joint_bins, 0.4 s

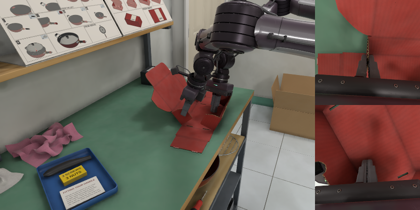R joints 102 25 -122 94 -47 11 87, 509 -46 17, 6 25 -97, 96 -27 -1, 0. L joints 103 24 -114 91 -66 -7 162, 572 108 64, 32 4 -95, 9 -100 -1, 4. Torso joints 715. Base. Camera 207 863 512, 48 -75 -44, -85 -52 -5

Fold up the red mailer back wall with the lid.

128 127 128 126 128 129 127 12 125 135 126 151 133 104 140 10 128 128 128 128
